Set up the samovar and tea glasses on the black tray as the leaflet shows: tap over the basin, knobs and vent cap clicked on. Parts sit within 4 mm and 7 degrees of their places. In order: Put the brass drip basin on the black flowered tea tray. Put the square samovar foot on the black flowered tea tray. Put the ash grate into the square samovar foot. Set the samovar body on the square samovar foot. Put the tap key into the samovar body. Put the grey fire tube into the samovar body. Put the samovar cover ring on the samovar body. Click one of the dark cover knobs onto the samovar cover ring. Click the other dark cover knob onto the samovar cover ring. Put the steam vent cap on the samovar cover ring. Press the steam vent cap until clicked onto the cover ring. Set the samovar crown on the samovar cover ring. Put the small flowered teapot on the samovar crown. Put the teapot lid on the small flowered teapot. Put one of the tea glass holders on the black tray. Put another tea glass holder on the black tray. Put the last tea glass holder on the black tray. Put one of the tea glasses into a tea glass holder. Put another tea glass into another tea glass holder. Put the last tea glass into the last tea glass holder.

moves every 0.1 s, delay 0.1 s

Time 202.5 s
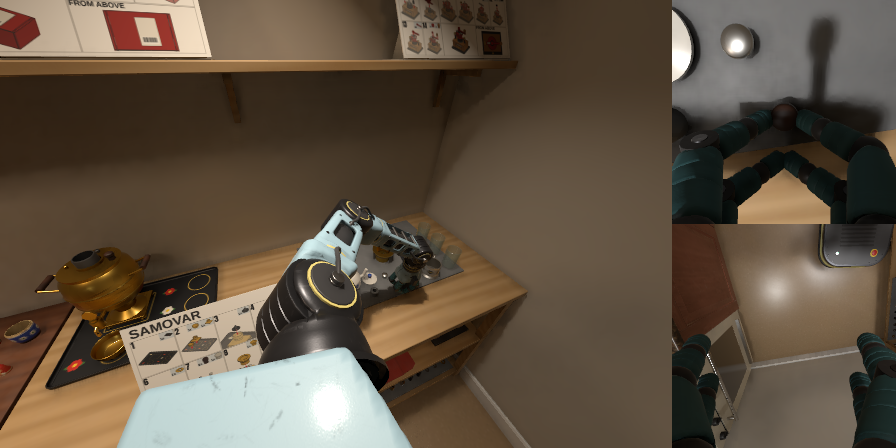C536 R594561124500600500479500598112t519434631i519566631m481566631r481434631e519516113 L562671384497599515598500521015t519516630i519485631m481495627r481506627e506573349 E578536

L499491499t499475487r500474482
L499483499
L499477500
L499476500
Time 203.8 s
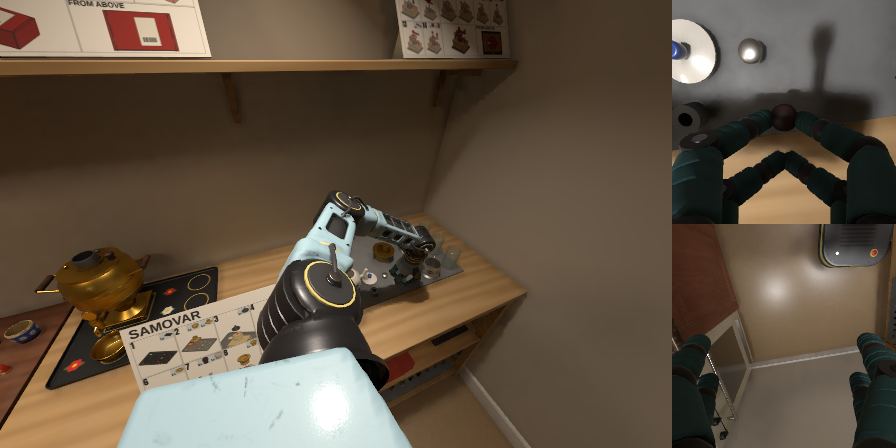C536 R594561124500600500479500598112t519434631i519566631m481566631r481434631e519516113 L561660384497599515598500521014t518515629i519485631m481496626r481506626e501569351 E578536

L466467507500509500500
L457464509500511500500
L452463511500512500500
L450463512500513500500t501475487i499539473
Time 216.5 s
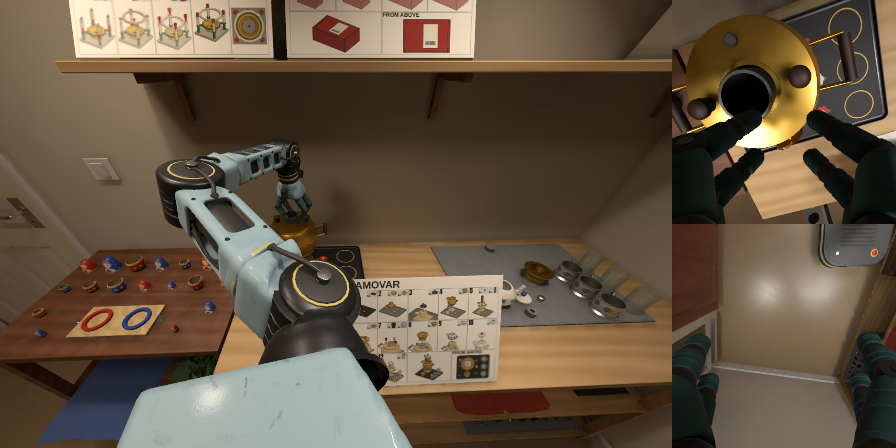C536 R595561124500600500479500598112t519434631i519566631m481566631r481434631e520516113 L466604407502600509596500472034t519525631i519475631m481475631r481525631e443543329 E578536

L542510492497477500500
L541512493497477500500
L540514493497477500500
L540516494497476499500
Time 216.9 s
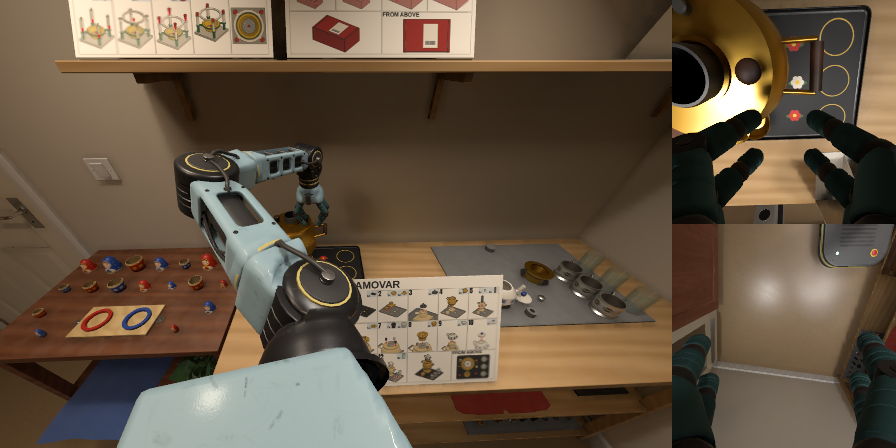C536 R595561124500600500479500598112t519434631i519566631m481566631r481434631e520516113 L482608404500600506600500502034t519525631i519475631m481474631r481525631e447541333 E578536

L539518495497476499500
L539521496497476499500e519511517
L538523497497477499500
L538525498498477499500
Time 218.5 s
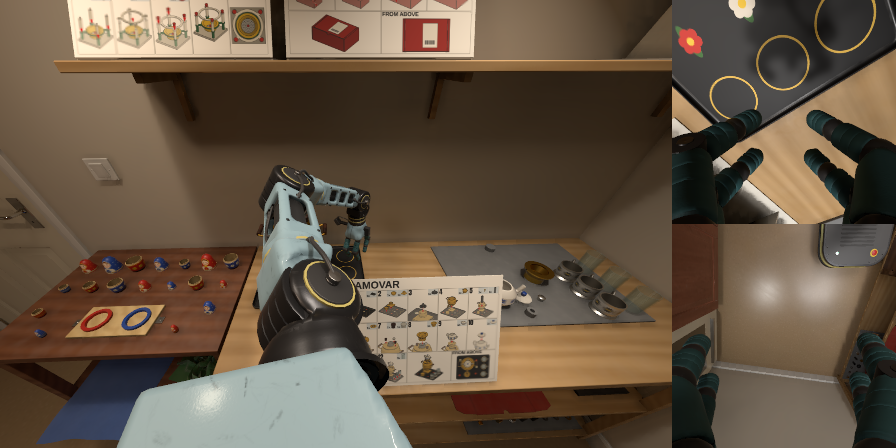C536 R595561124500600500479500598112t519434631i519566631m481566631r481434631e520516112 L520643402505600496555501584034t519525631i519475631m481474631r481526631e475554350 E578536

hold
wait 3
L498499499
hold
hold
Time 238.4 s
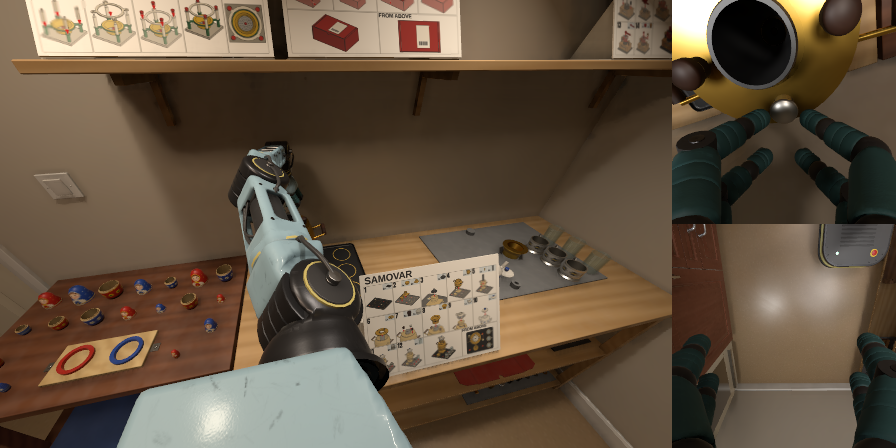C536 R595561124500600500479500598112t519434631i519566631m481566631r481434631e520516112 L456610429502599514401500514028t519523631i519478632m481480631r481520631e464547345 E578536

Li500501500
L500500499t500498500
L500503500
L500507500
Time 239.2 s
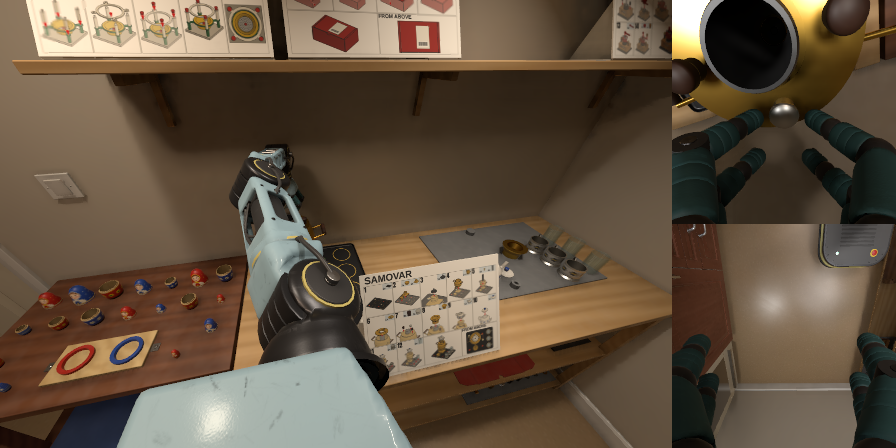C536 R595561124500600500479500598112t519434631i519566631m481566631r481434631e520516112 L456613429502599515401500514031t519524631i519476631m481476631r481524631e464549346 E578536

hold
Lt500494500i500507500m500506500r500494500
Lt500496499i500503499m500503499r500497499
Lt500495499i500508498m500508498r500492498
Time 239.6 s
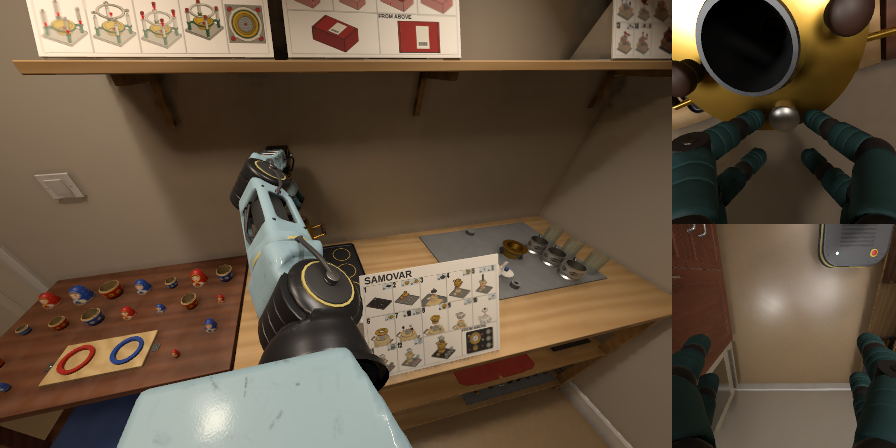C536 R595561124500600500479500598112t519434631i519566631m481566631r481434631e520516112 L456613429502599515401500514030t519523631i519477631m481477631r481523631e464549346 E578536

Lt500495500i500506500m500505500r500495500
Li500504500
Lt500501500i500498500m500503501r500497501
Lm500504501r500496501
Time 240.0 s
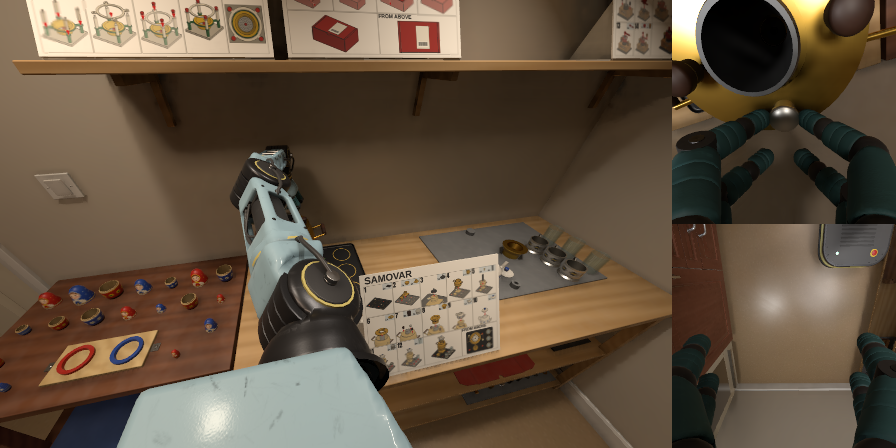C536 R595561124500600500479500598112t519434631i519566631m481566631r481434631e520516112 L456613429502599515401500514020t519518631i519482631m481484631r481516631e464549346 E578536

L500500499t500498499i500502499m500501500r500499500
Lt500494499i500508498m500504498r500495498
Lt500490498i500513497m500508496r500492496
Lt500490497i500515495m500511495r500489495
hold
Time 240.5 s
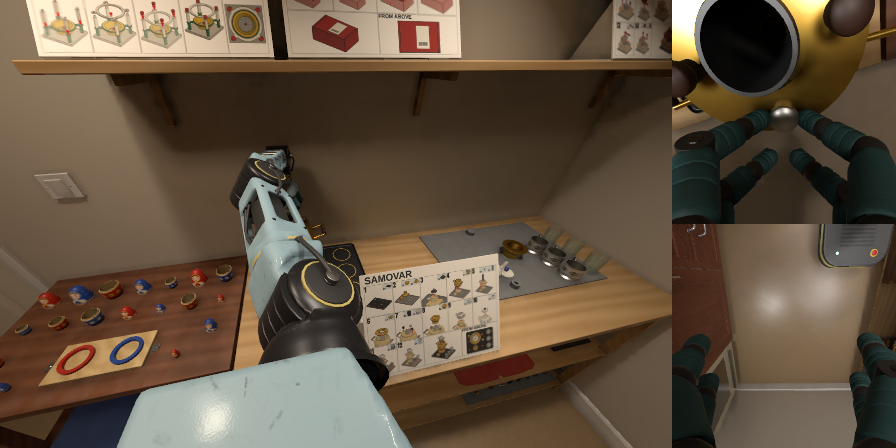C536 R595561124500600500479500598112t519434631i519566631m481566631r481434631e520516112 L456614429502599515401500514019t519517631i519482631m481488630r481511630e464549346 E578536

Lt500491497
hold
Li500514495
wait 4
L500498498
hold
hold
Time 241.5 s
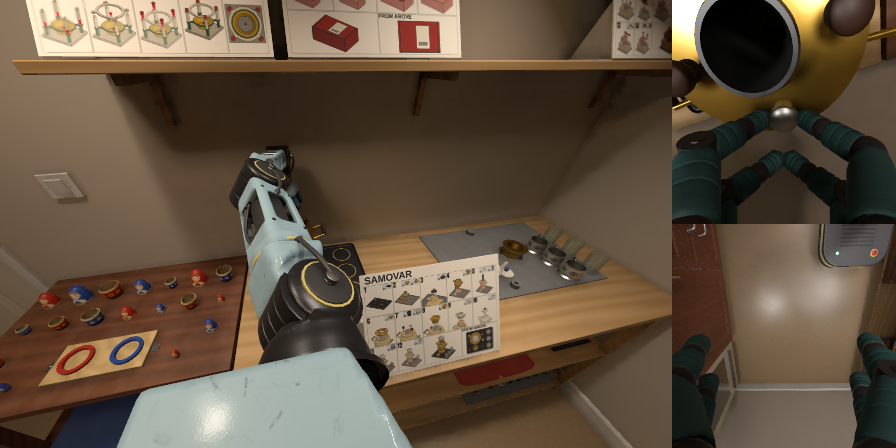C536 R595561124500600500479500598112t519434631i519566631m481566631r481434631e520516112 L456614429502599515401500514018t519517631i519483631m481493628r481506628e464549346 E578536

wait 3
L500497498
L500495498
hold
hold
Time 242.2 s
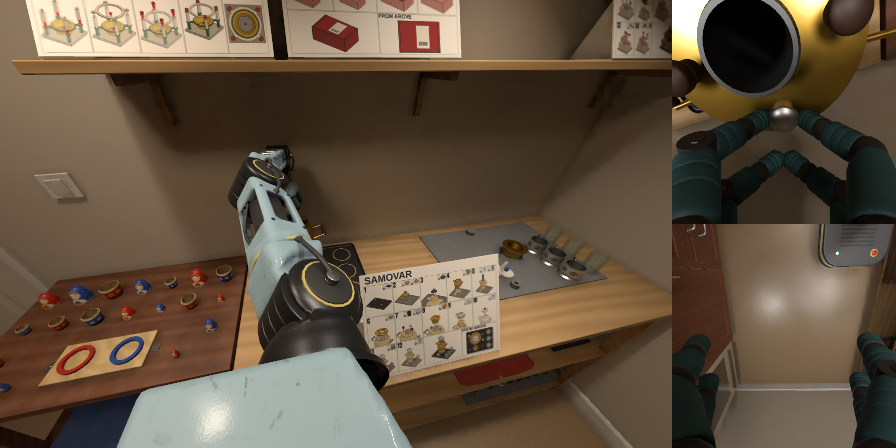C536 R595561124500600500479500598112t519434631i519566631m481566631r481434631e520516112 L456613429502599515401500514018t519517631i519483631m481493628r481506628e463548345 E578536

L500498499
hold
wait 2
L500501499
L500503499t500493498i500511497m500503499r500497499
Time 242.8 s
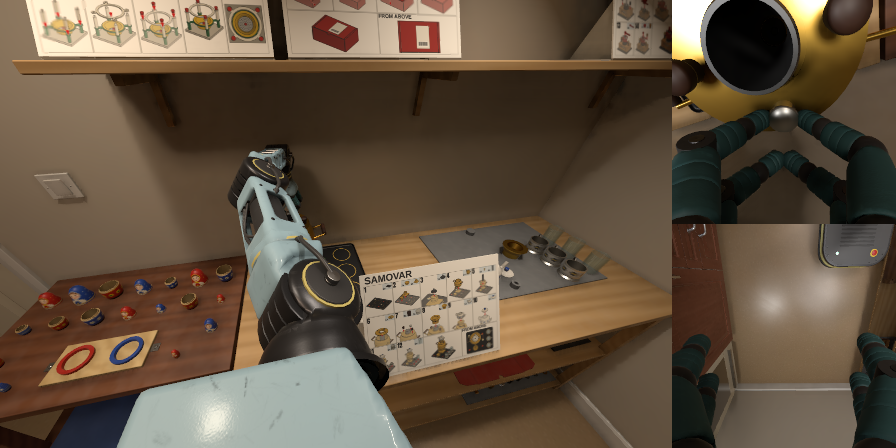C536 R595561124500600500479500598112t519434631i519566631m481566631r481434631e520516112 L456613429502599515401500514018t519516631i519483631m481493628r481506628e463548345 E578536

L500503499t500498499i500504499m500501500r500499500
Lt500501500i500499500m500499500r500501500
Lt500503500i500497500m500497500r500503500
Lt500505500i500495500m500495500r500505500
Lt500509500i500491500m500486502r500514502
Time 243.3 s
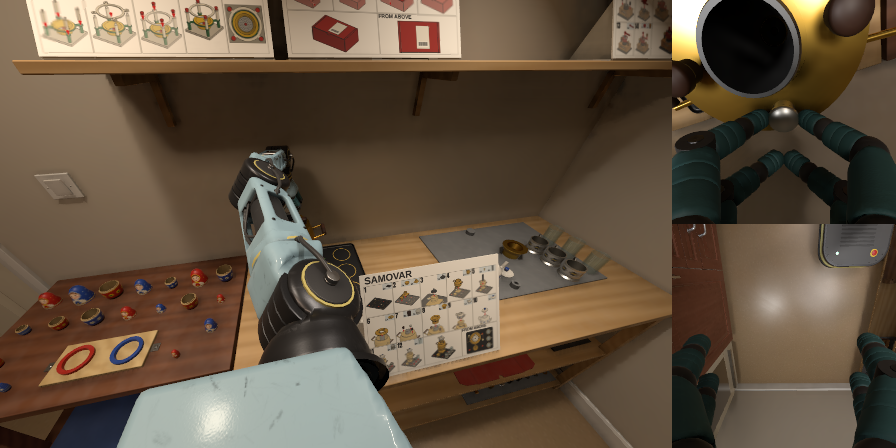C536 R595561124500600500479500598112t519434631i519566631m481566631r481434631e520516112 L456614429502599515401500514021t519518631i519481631m481492628r481508628e463549346 E578536

Lt500507500i500494500m500486503r500514503
Lt500504500i500497500m500488503r500513503
Lm500492502
Lt500499500
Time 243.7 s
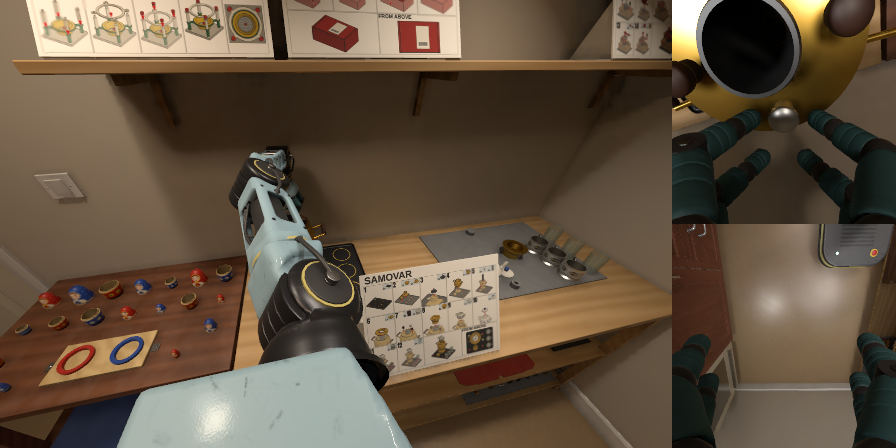C536 R595561124500600500479500598112t519434631i519566631m481566631r481434631e520516112 L456614429502599514401500514036t519526631i519474631m481479630r481521630e464549346 E578536

L499497499m500497500
L499486499r500502500
L502476498
L516474495r500501500
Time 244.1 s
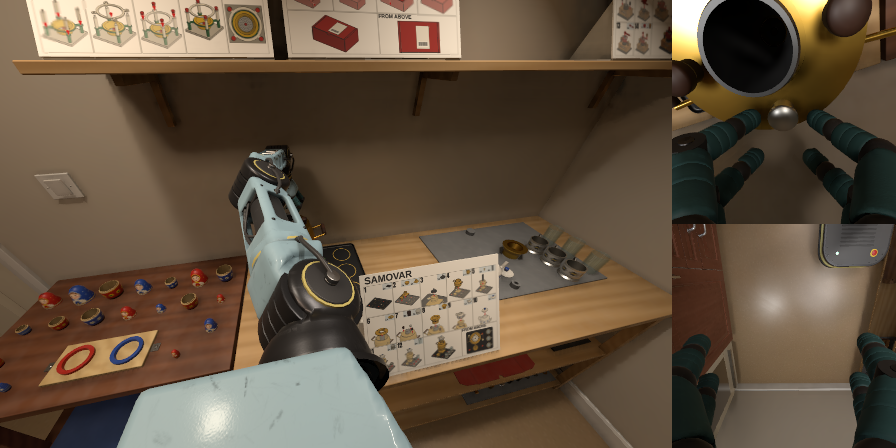C536 R595561124500600500479500598112t519434631i519566631m481566631r481434631e520516112 L456613429502599514401500514035t519526631i519474631m481475631r481524631e463548345 E578536

L532479492499500500500e493484494
L547486489498500501500
L557492487498500500500
L561497485497500500500
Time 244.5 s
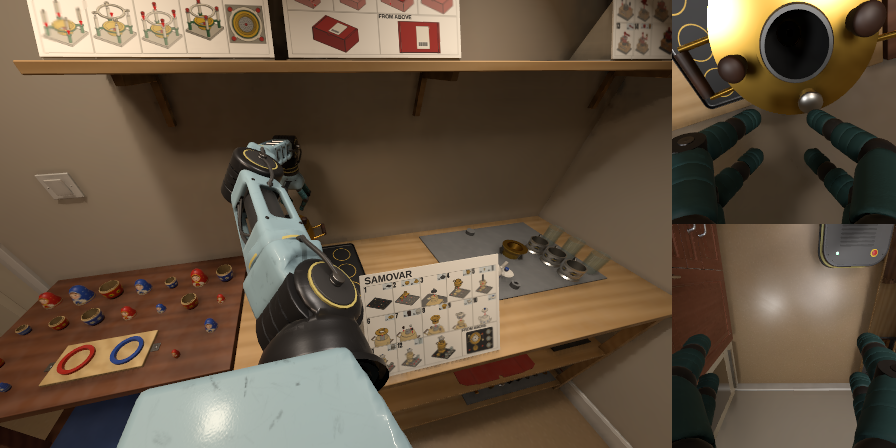C536 R595561124500600500479500598112t519434631i519566631m481566631r481434631e520516113 L465605427501599514401500514035t519525631i519474631m481474631r481526631e462543344 E578536

L563502484497500500500t500506500i500495500m500494500r500506500
L561509483496500500500t500518500i500483500m500482500r500518500
L559516481496500499500t500529500i500471500m500471500r500529500
L555525479496500499500t500528500i500470500m500470500r500530500
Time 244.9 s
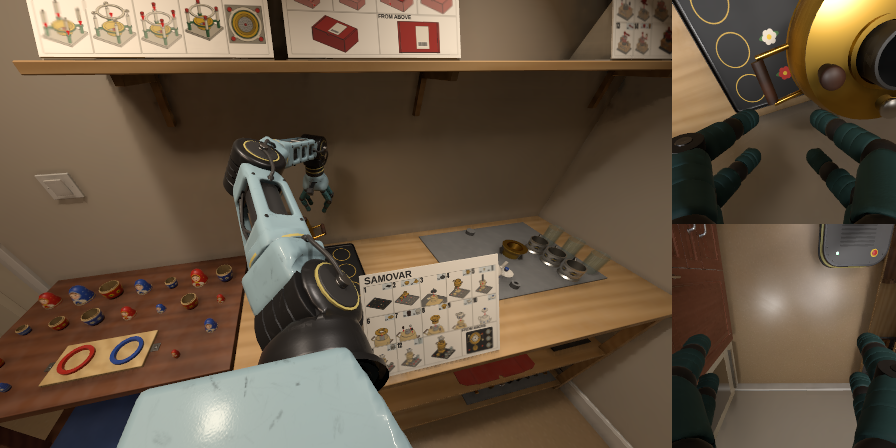C536 R595561124500600500479500598112t519434631i519566631m481566631r481434631e520516113 L486605422500599510401499514045t519531631i519470631m481470631r481530631e464539344 E578536

L551531477497500500500t500520499i500478499
L548536476497501500500
L545538476
L542541477498500499500
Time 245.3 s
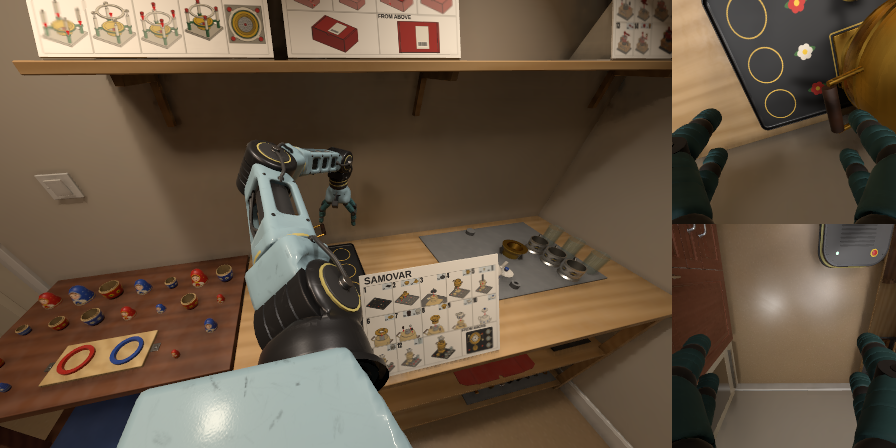C536 R595561124500600500479500598112t519434631i519566631m481566631r481434631e520516113 L504615415500600506401499514102t519560631i519441631m481441631r481559632e469541347 E578536

L538544478498500499500
L529544483
L519540488
L510527493
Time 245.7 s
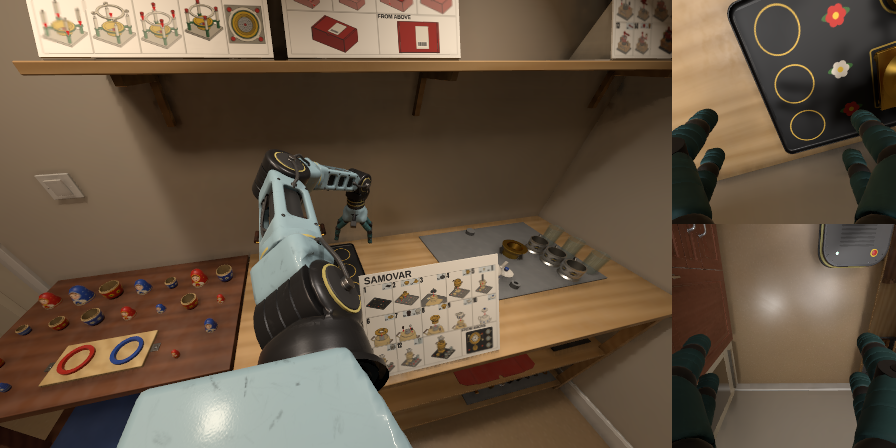C536 R595561124500600500479500598112t519434631i519566631m481566631r481434631e520516113 L518630408500600504401500514105t519561631i519440631m481440631r481560632e474547350 E578536

hold
hold
L499500499500500500500
hold
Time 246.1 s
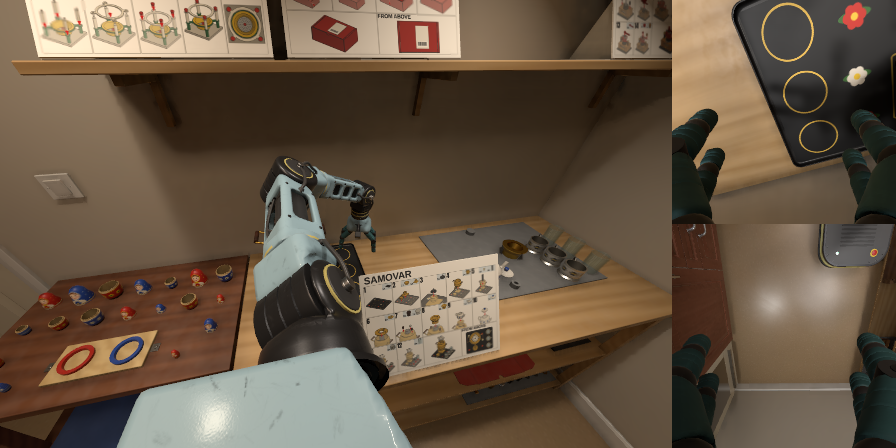C536 R595561124500600500479500598112t519434631i519566631m481566631r481434631e520516112 L520637406500600504401500514105t519561631i519440631m481440631r481560632e476550350 E578536

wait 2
L499499499
hold
B503500500
B508500500
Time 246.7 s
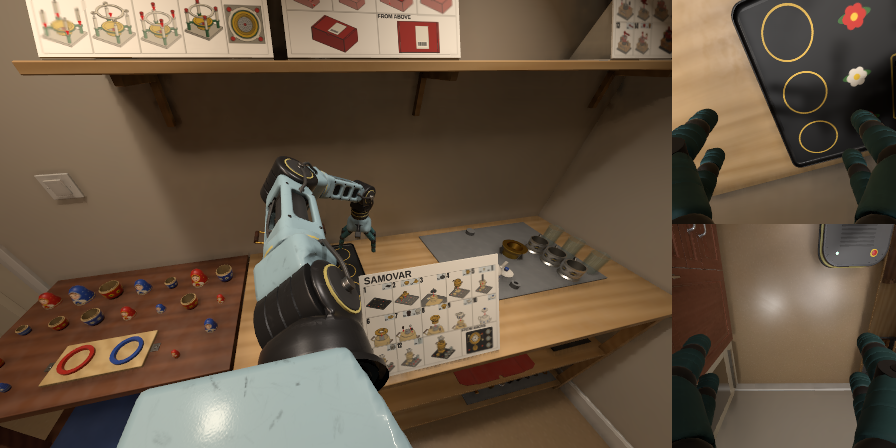C536 R595561124500600500479500598112t519434631i519566631m481566631r481434631e520516112 L520637406500600504401500514105t519561631i519440631m481440631r481560632e476550350 E578536

B514500500
B519500500
B525501500
B530501500
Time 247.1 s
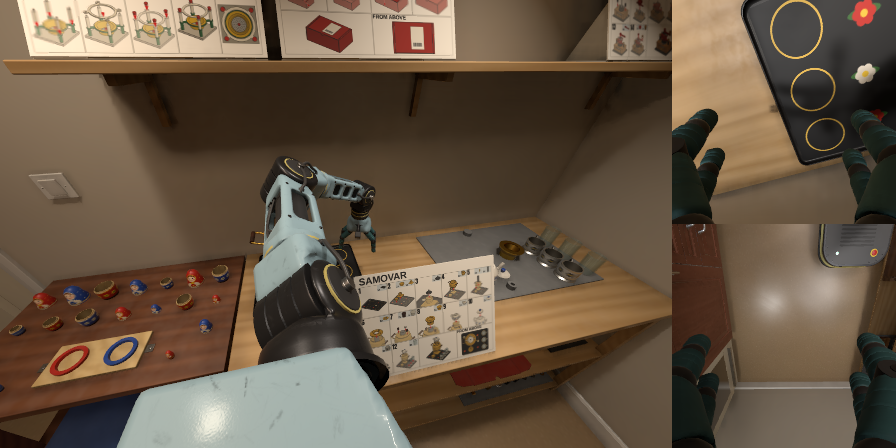C536 R595561124500600500479500598112t519434631i519566631m481566631r481434631e521516113 L521637407501600504401500514105t519561631i519440631m481440631r481560632e477550351 E578536

B535500500
B539500500
B544501500
B548501500
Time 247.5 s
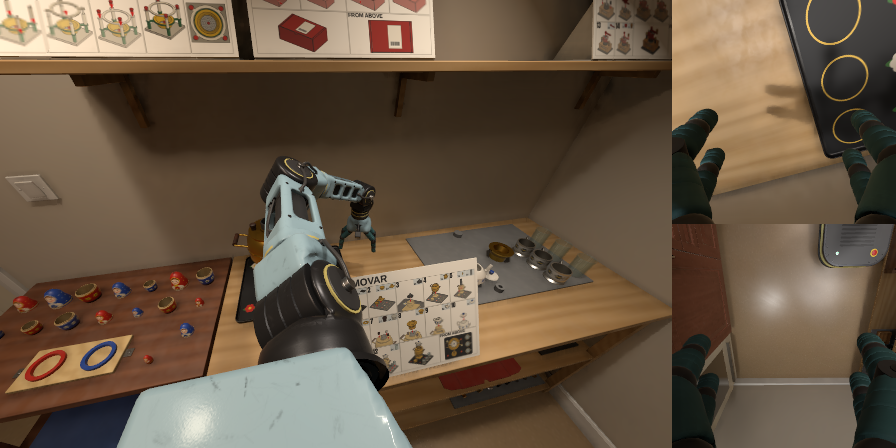C536 R595561124500600500479500598112t519434631i519566631m481566631r481434631e520516112 L520637406500600504401500514105t519561631i519440631m481440631r481560632e477550350 E578536

B551501500
B554501500
B558501500
B560501500
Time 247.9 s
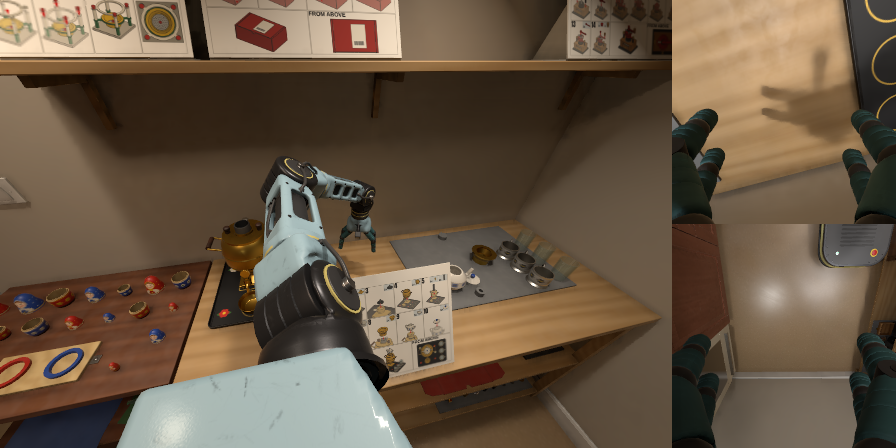C536 R595561124500600500479500598112t519434631i519566631m481566631r481434631e520516113 L520637406500600504401500514105t519561631i519440631m481440631r481560632e477550351 E578536

B562501500
B563501501
B564501501
B565501500
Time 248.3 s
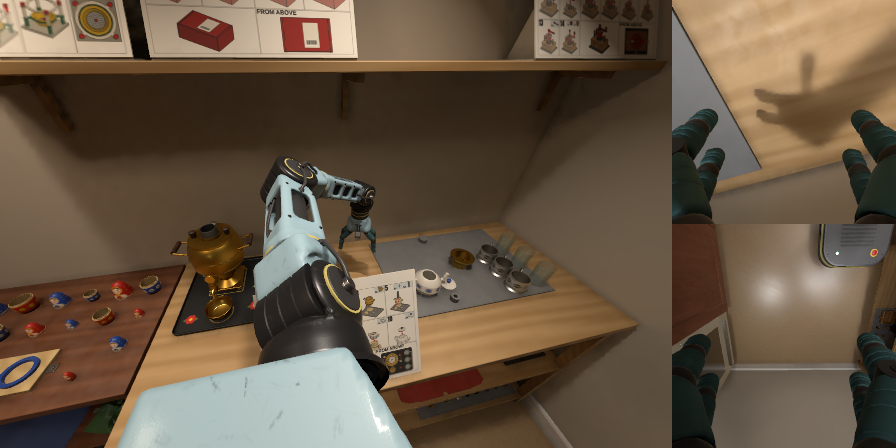C536 R595561124500600500479500598112t519434631i519566631m481566631r481434631e523516113 L520637406500600504401500514105t519561631i519440631m481440631r481560632e480550351 E578536

B565501500
B564501500
B563501500
B561501500
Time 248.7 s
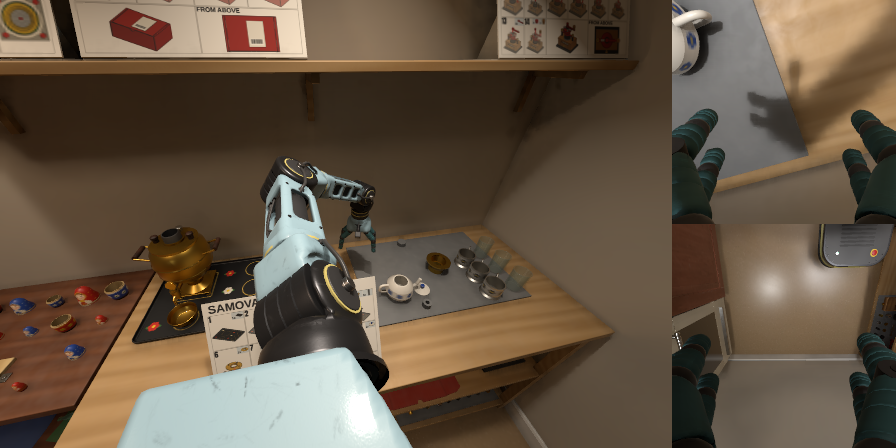C536 R595561124500600500479500598112t519434631i519566631m481566631r481434631e520516112 L520637406500600504401500514105t519561631i519440631m481440631r481560632e476550350 E578536

B559501500
B557501500
B554501500
B550500500
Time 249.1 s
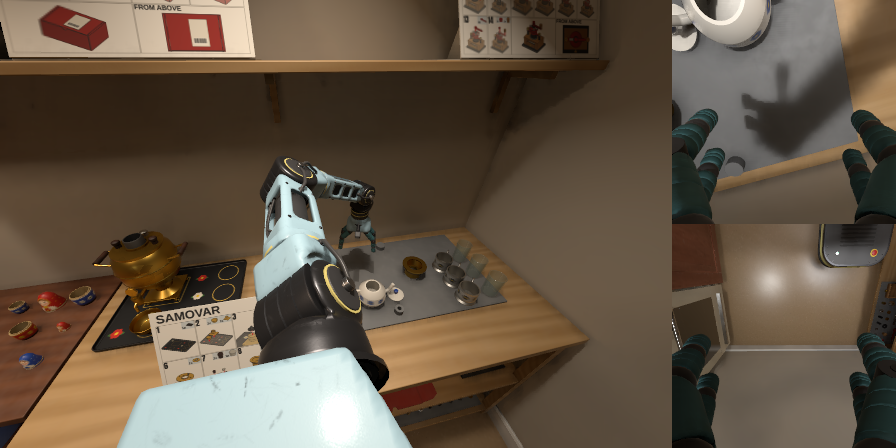C536 R594561124500600500479500598112t519434631i519566631m481566631r481434631e519516112 L520637406500600504401500514105t519561631i519440631m481440631r481560632e476550350 E578536

B546500500
B542501500
B538501500
B534501500
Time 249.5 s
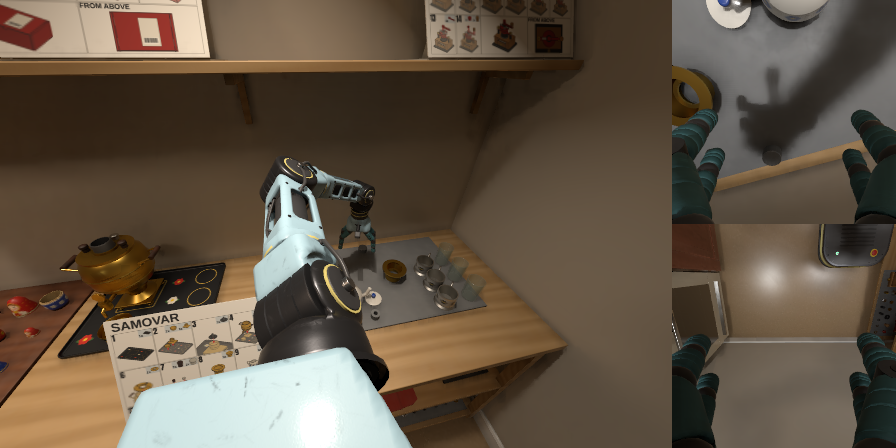C536 R594561124500600500479500598112t519434631i519566631m481566631r481434631e521516113 L520637406500600504401500514105t519561631i519440631m481440631r481560632e478549351 E578536

B528500500
B523500500
B518500500
B512501500
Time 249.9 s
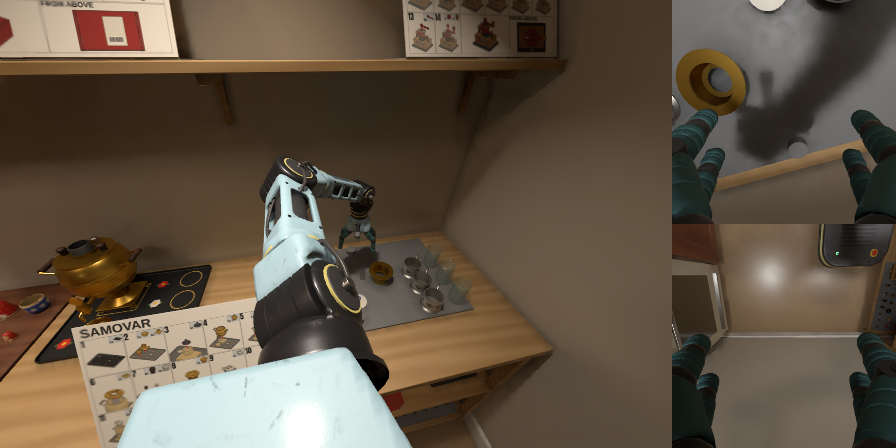C536 R594561124500600500479500598112t519434631i519566631m481566631r481434631e518516112 L520637406500600504401500514105t519561631i519440631m481440631r481560632e475549350 E578536

B506500500
hold
hold
hold
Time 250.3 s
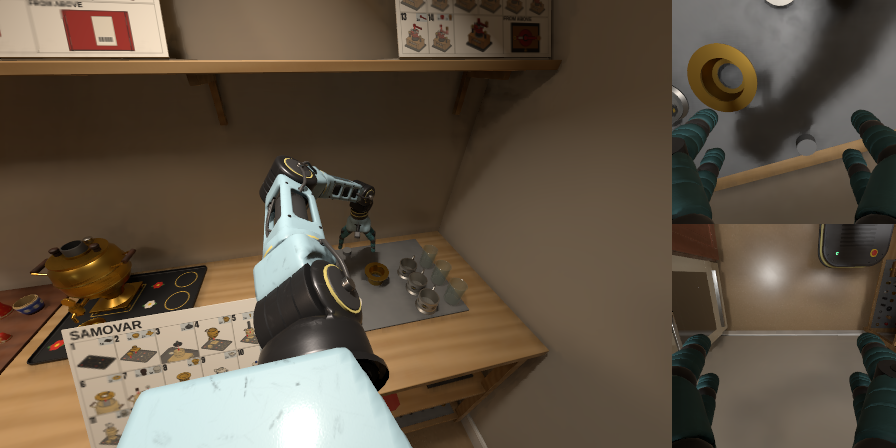C536 R594561124500600500479500598112t519434631i519566631m481566631r481434631e519516112 L520637406500600504401500514105t519561631i519440631m481440631r481560632e476549350 E578536

hold
hold
hold
hold
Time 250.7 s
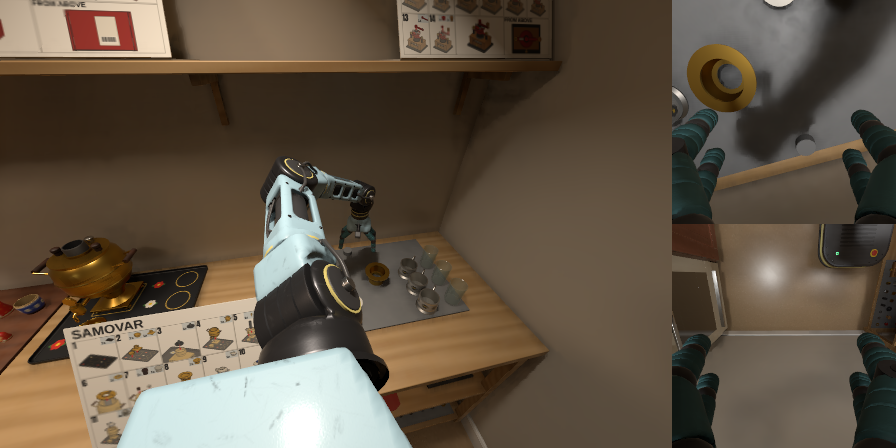C536 R595561124500600500479500598112t519434631i519566631m481566631r481434631e520516113 L520637407500600504401500514105t519561631i519440631m481440631r481560632e477550351 E578536

hold
L506500496
L515503492
L526513488499500500500
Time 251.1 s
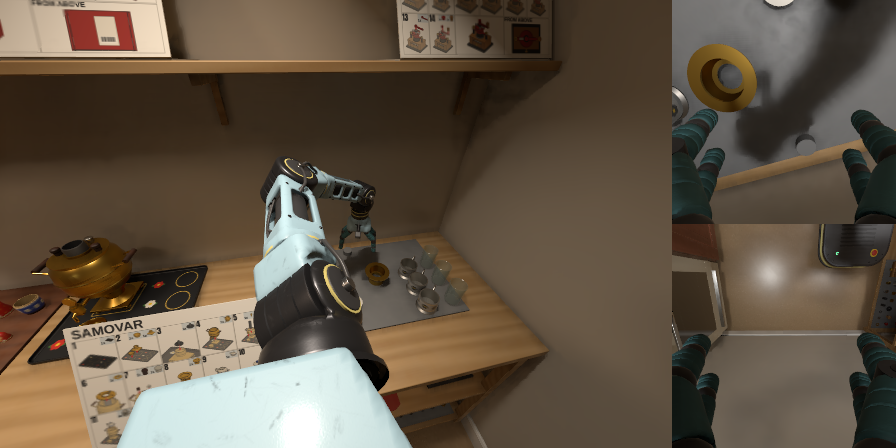C536 R595561124500600500479500598112t519434631i519566631m481566631r481434631e520516113 L520637406500600504401500514105t519561631i519440631m481440631r481560632e477550351 E578536

L534522485
L539529483498500500500
L538532482498500500500
L530530485498499500500
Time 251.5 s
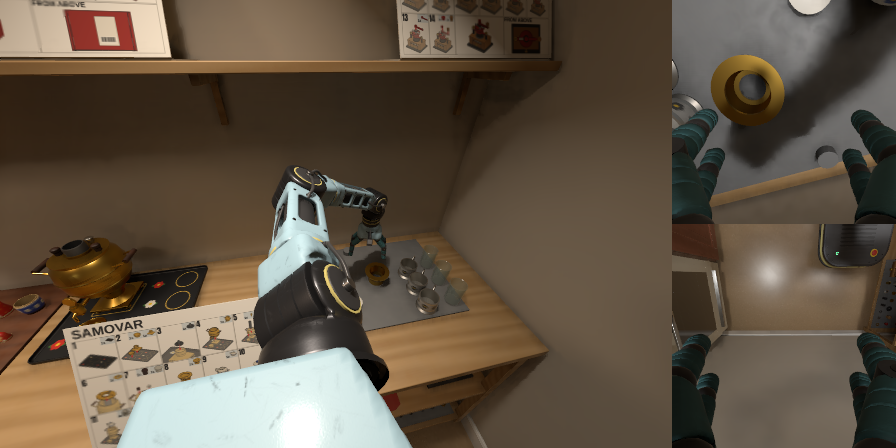C536 R595561124500600500479500598112t519434631i519566631m481566631r481434631e520516113 L529642403500600503401499514105t519561631i519440631m481440631r481560632e482556352 E578536

L520526488
L510516493
L504507496500500499500
hold
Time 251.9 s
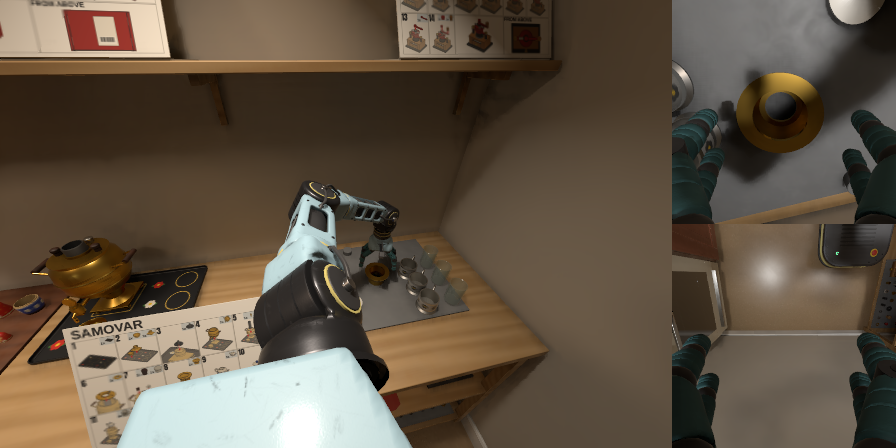C536 R595561124500600500479500598112t519434631i519566631m481566631r481434631e519516112 L539652398499600500401499514105t519561631i519440631m481440631r481560632e488564352 E578536

hold
hold
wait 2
L499500500
hold
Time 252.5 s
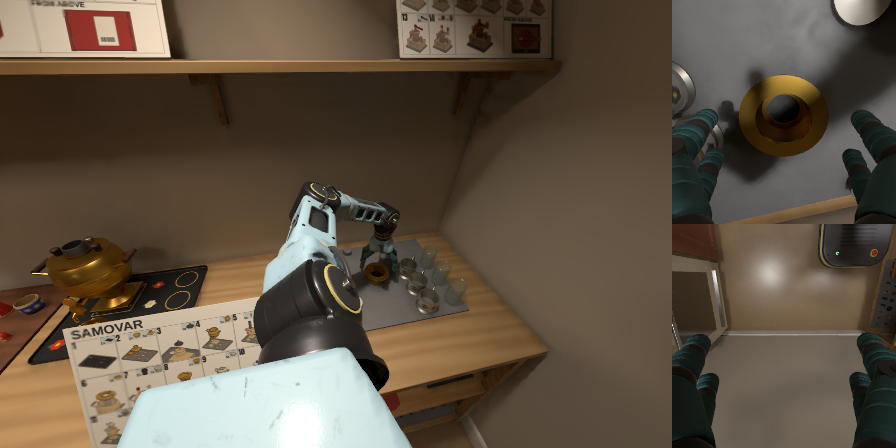C536 R595561124500600500479500598112t519434631i519566631m481566631r481434631e520516113 L540654398500600500401500514105t519561631i519440631m481440631r481560632e489564352 E578536

L499500500
hold
L499499500
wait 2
L499509499
L499519499
L500525499
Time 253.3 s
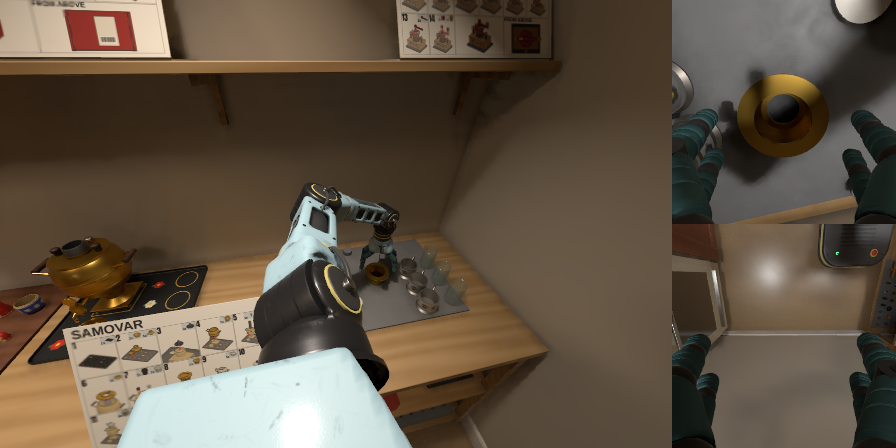C536 R595561124500600500479500598112t519434631i519566631m481566631r481434631e520516113 L540655398500600500401500514105t519561631i519440631m481440631r481560632e489564352 E578536

L499523500
L499515500
L499507499
hold
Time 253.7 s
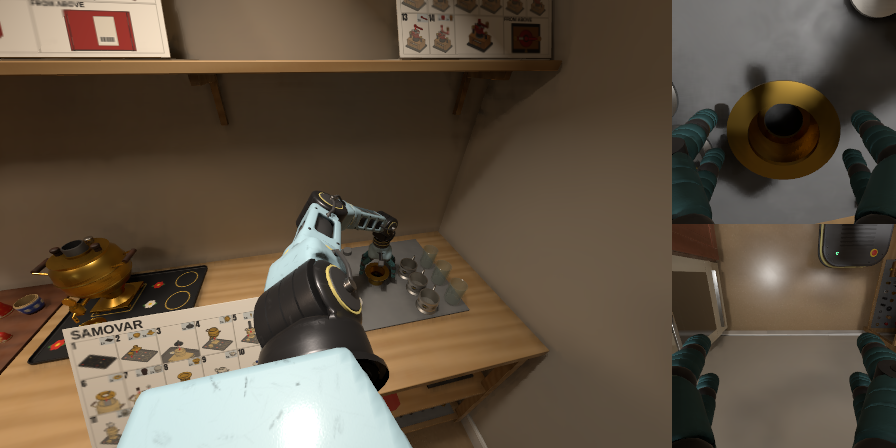C536 R595561124500600500479500598112t519434631i519566631m481566631r481434631e519516112 L540662398500600500401500514105t519561631i519440631m481440631r481560632e492569351 E578536

Lt500493500i500506500m500505500r500495499
Lt500487500i500512500m500511500r500489499
Lt500487500i500512500m500511500
Lt500495500i500510500m500511500r500490500
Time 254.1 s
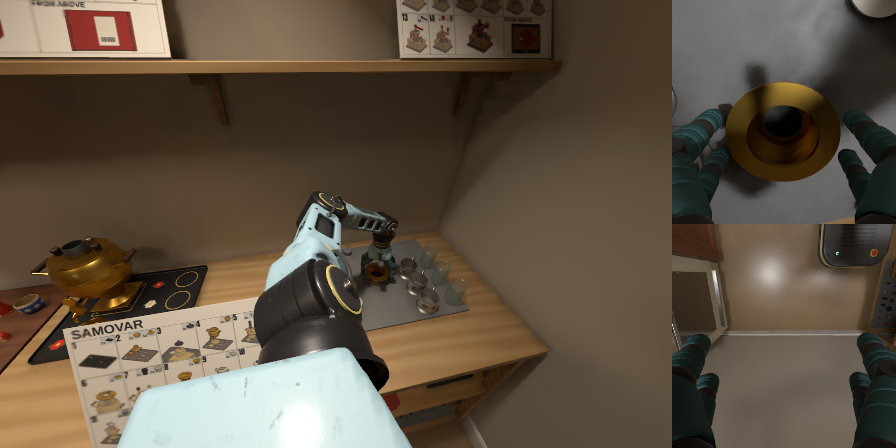C536 R595561124500600500479500598112t519434631i519566631m481566631r481434631e520516113 L540663398500600500401500514089t519552631i519447631m481446631r481554631e492569352 E578536

Li500505500m500504500
Lt500496501
Lt500490501i500508501m500507501r500491501
Lt500486501i500515501m500514501r500485501
L499498500t500487500i500516501m500516501r500484501
L499491500i500517501r500486500
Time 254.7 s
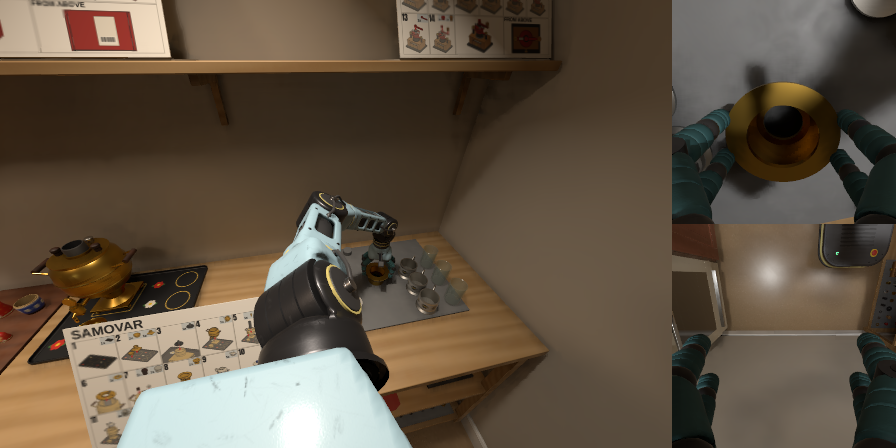C536 R595561124500600500479500598112t519434631i519566631m481566631r481434631e519516113 L540663398500600500401500514081t519548631i519450631m481450631r481547631e492569352 E578536

L499483500t499489500
L499476499
L499475499
L499481499
